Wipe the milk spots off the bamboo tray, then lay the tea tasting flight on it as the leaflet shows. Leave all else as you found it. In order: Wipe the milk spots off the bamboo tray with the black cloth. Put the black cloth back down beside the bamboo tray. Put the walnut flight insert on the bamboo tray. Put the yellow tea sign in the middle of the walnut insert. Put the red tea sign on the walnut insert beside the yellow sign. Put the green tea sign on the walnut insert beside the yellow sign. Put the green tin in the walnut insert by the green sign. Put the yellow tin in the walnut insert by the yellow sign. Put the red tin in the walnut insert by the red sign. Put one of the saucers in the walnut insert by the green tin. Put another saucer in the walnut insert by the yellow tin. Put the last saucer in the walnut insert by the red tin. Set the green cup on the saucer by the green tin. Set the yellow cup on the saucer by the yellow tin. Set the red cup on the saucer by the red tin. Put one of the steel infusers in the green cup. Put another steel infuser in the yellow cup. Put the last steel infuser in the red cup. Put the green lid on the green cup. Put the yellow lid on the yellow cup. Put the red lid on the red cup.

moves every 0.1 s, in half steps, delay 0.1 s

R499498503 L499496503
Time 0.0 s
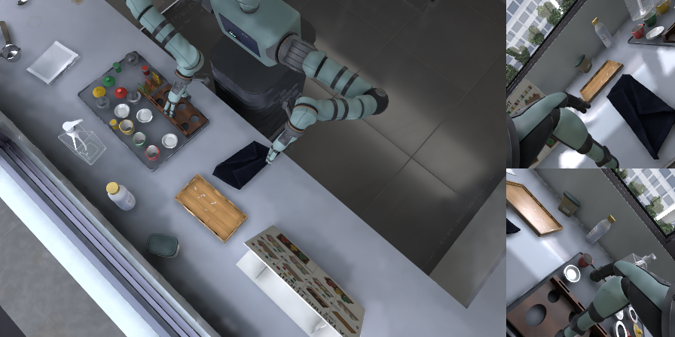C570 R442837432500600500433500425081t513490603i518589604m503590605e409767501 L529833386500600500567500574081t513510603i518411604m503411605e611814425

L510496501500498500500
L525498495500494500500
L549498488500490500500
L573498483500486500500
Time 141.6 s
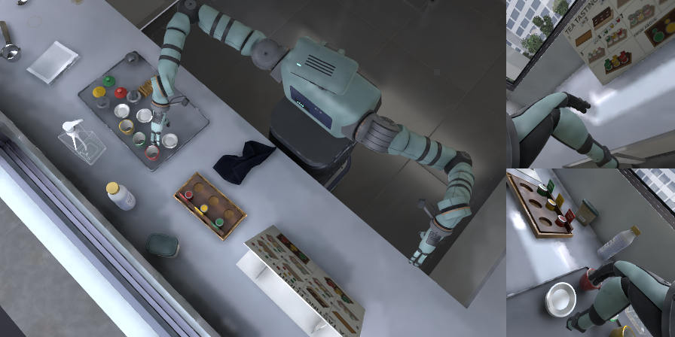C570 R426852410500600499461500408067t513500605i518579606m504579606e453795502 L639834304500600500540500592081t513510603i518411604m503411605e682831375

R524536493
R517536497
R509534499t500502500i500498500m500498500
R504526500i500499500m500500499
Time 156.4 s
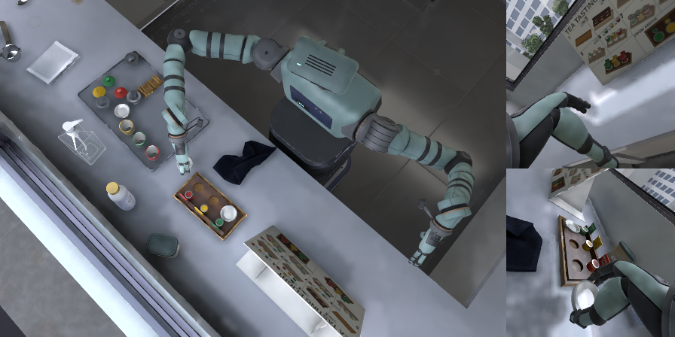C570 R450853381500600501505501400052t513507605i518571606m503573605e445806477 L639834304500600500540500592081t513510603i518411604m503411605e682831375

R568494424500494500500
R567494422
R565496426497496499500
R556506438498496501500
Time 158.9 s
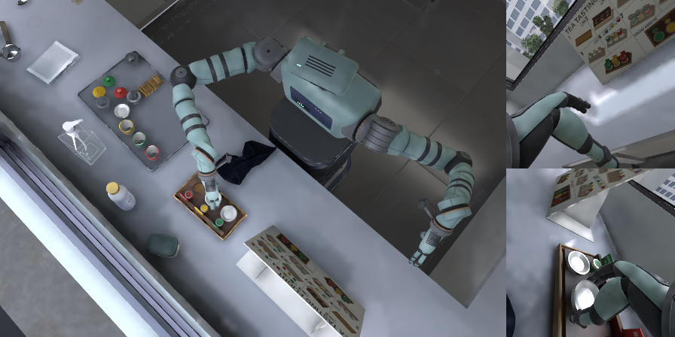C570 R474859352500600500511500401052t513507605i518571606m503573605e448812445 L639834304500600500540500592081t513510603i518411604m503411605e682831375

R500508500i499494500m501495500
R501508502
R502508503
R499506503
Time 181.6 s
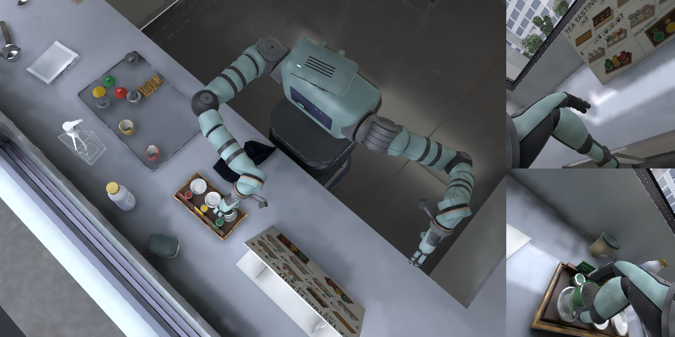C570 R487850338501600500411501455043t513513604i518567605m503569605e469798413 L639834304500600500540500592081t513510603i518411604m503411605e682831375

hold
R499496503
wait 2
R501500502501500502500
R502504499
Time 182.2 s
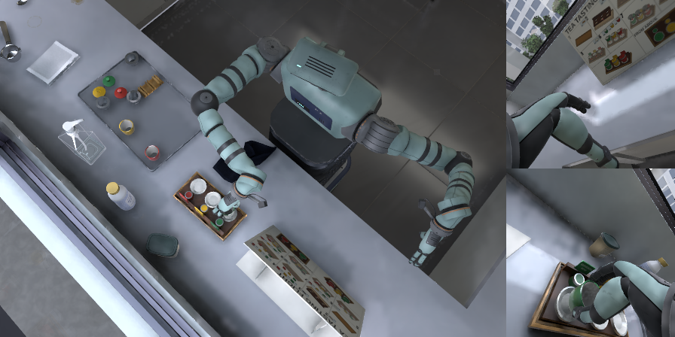C570 R487850338501600500411500455043t513513604i518567605m503569605e468798413 L639834304500600500540500592081t513510603i518411604m503411605e682831375

R502506496
R502508499
R501508502
R501508502
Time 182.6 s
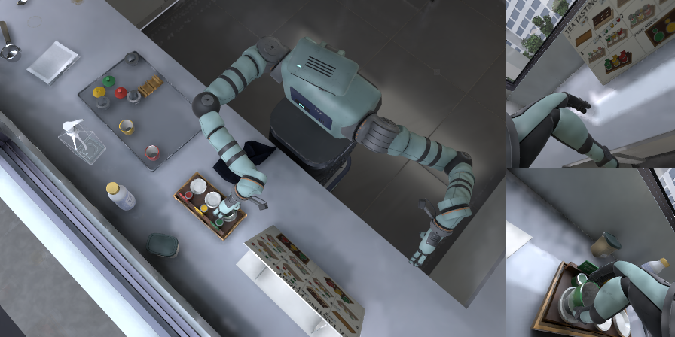C570 R487852337500600500411500455043t513513604i518567605m503569605e470799412 L639834304500600500540500592081t513510603i518411604m503411605e682831375

R499508503
R499508503i499494500m501494499
R499504503
hold
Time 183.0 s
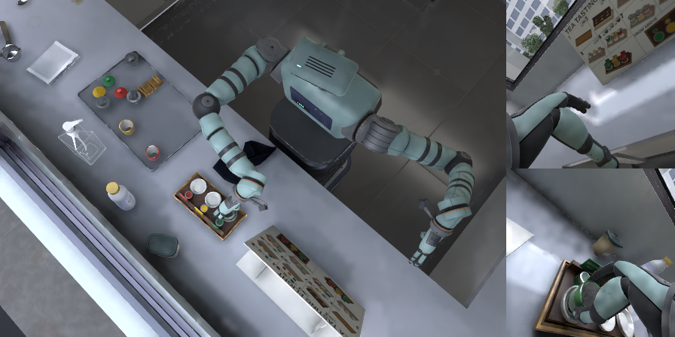C570 R487855337500600500411500455043t513513604i518566605m503569605e470801412 L639834304500600500540500592081t513510603i518411604m503411605e682831375

hold
Rt500510499i499495499m501495499
R499498503t500505500i500498500m500498500
Rt500499500i500501500m500501500
R500494504
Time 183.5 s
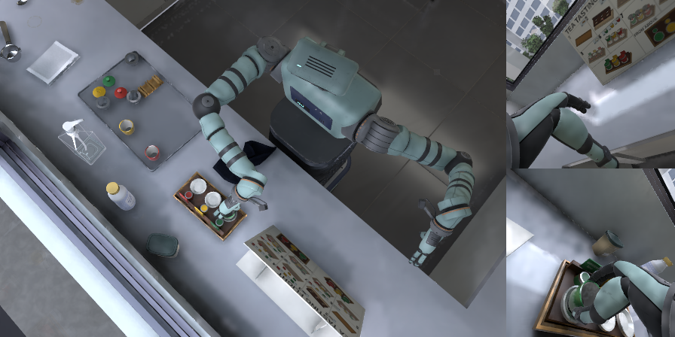C570 R487855337500600500411500455043t513512604i517566605m504569605e470801412 L639834304500600500540500592081t513510603i518411604m503411605e682831375

R500482504t500499500i500502500m500502500
R499470503t500498500i500503500m500502500
R501462502t500496500i500504500m500504500
R499460505t500489500i500509500m500509500
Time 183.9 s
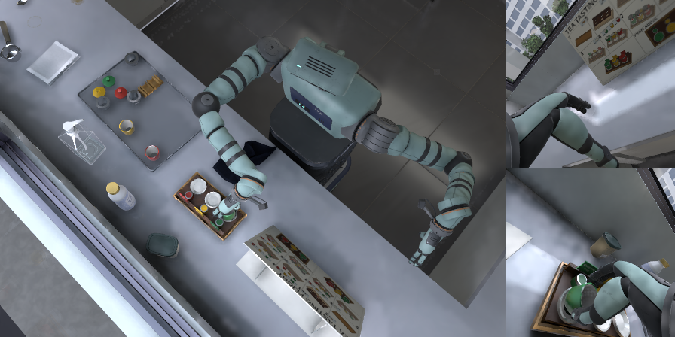C570 R487851337500600500411500455048t513510604i517569605m503571605e470799412 L639834304500600500540500592081t513510603i518411604m503411605e682831375

R484466517i500509500
R468478531t500493500m500505500
R446488549
R429494564t500501500
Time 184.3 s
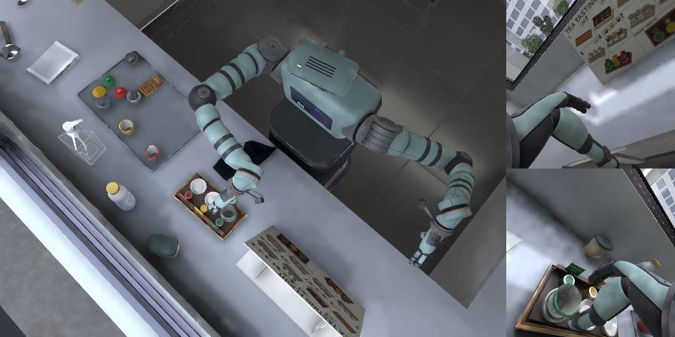C570 R484845340500600500411500455066t513500605i517578606m503579605e467795416 L639834304500600500540500592081t513510603i518411604m503411605e682831375

R421496571t500505500i500497500m500498500
R421498571t500501500i500499500e449512578
R422498573t500504500i500498500e454514582
R421498574t500499500i500501500
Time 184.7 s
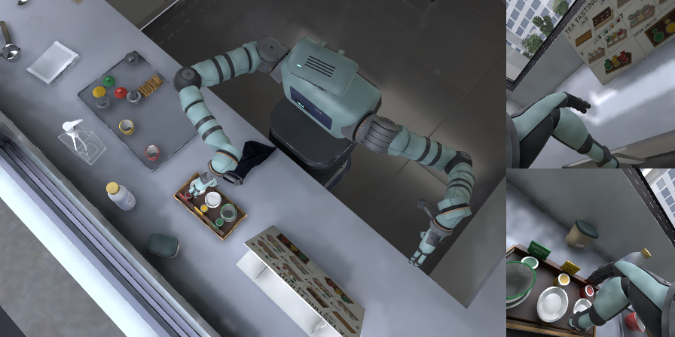C570 R465845356500600500411500455063t513502605i517577606m503578605e454795432 L639834304500600500540500592081t513510603i518411604m503411605e682831375

R420500572t500499500
R420500572
R420498572
R420498572
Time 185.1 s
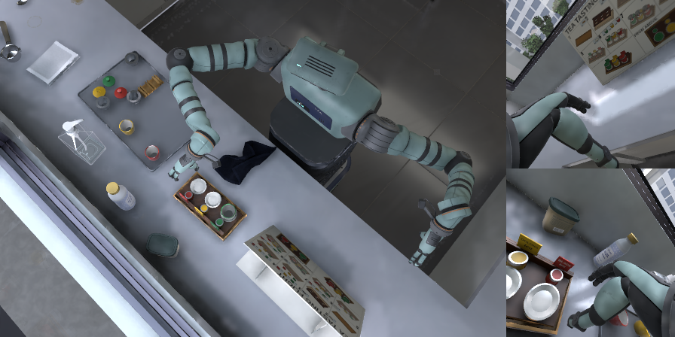C570 R448845372500600500411500455063t513502605i517578606m503577605e447797452 L639834304500600500540500592081t513510603i518411604m503411605e682831375

R420498572
R421500571
R421498571
R420498572
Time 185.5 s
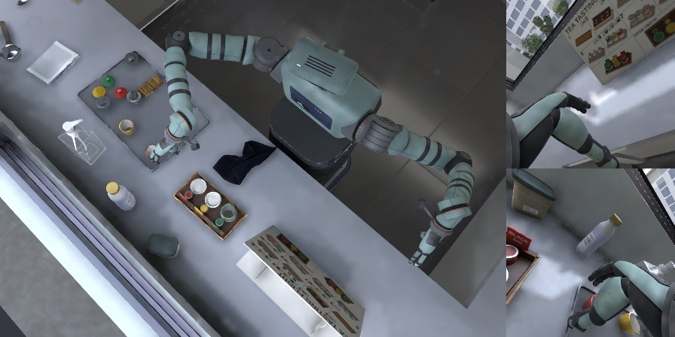C570 R430846387500600500411500455063t513502605i517578606m503577605e445798471 L639834304500600500540500592081t513510603i518411604m503411605e682831375

R420498572
R422498573
R421498571
R421498571
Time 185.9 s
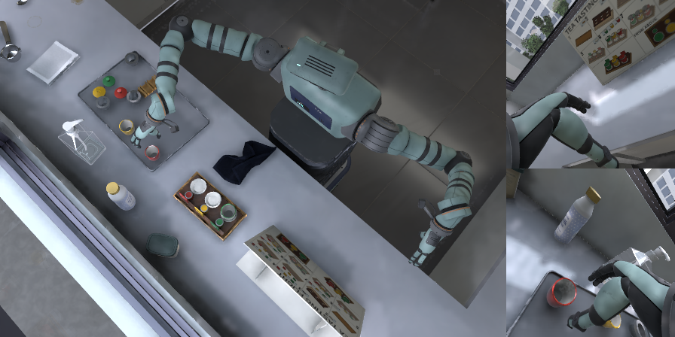C570 R412846403500600500411500455063t513502605i517578606m503577605e447798486 L639834304500600500540500592081t513510603i518411604m503411605e682831375

R421498571
R423498570
R432498562499502503500
R445498552
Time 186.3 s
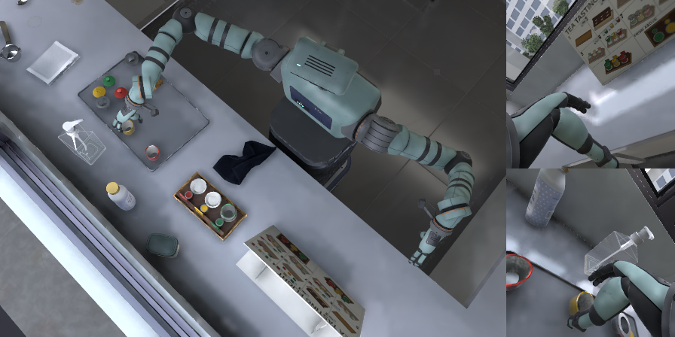C570 R395846418500600500411500455063t513502605i517578606m503577605e450797494 L639834304500600500540500592081t513510603i518411604m503411605e682831375

R460498538
R477498523
R490496511
hold
